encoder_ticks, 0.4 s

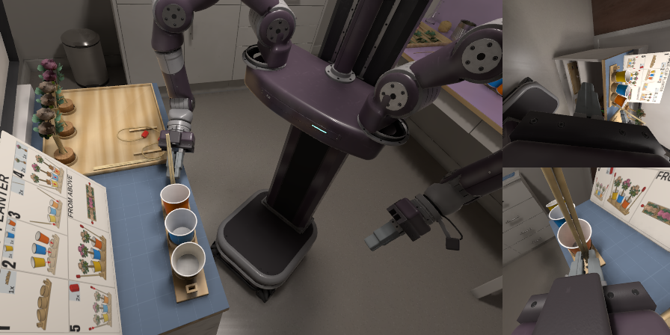R joints 35 47 65 79 -72 -66 -6, 402 -194 96, 68 58 -45, 62 -78 -8, 12. L joints 78 33 36 126 91 44 50, 246 327 180, 64 -31 -70, 45 -59 67, 0. Torso joints 766. Base. Camera 729 242 762, -58 -34 -75, -64 76 15
2452,2579,2783,2952,1234,1293,1974,12,2938,2423,2454,3484,3083,2543,2611,0,766,0,0,2048

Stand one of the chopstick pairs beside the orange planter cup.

2447,2600,2782,2935,1241,1291,1971,0,2938,2423,2454,3484,3083,2543,2611,0,766,0,0,2048
